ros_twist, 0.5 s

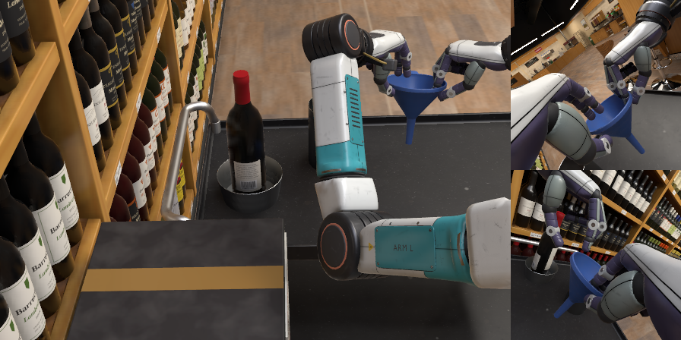R 609 195 192, 6 45 -89, 61 69 39, 0, tips 15 40 122, 23 54 121, 7 54 123, -8 29 64, -17 31 56. L 593 280 228, 21 -30 -93, -79 52 -34, 32, tips 15 -24 122, 24 -72 123, 6 -71 123, -9 -31 78, -19 -32 71. Camera -493 470 876, 79 5 -61, 3 -100 -5

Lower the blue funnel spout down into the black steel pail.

right_twist: {linear: {x: 0.000, y: 0.000, z: 0.000}, angular: {x: 0.00, y: 0.00, z: 0.00}}
right_gripper: {position: 0.000}
right_thumb: {thumb_x: 0.000, thumb_y: 0.000, thumb_z: 0.000}
right_index: {index_x: 0.001, index_y: 0.002, index_z: 0.001}
right_middle: {middle_x: 0.000, middle_y: 0.000, middle_z: 0.000}
right_ring: {ring_x: 0.000, ring_y: 0.000, ring_z: 0.000}
right_little: {little_x: 0.000, little_y: 0.000, little_z: 0.000}
left_twist: {linear: {x: 0.012, y: -0.016, z: -0.049}, angular: {x: 0.03, y: 0.00, z: -0.01}}
left_gripper: {position: 0.017}
left_thumb: {thumb_x: 0.000, thumb_y: -0.015, thumb_z: 0.000}
left_index: {index_x: 0.000, index_y: 0.014, index_z: 0.000}
left_middle: {middle_x: 0.000, middle_y: 0.017, middle_z: 0.000}
left_ring: {ring_x: 0.000, ring_y: 0.000, ring_z: 0.000}
left_little: {little_x: 0.000, little_y: 0.000, little_z: 0.000}
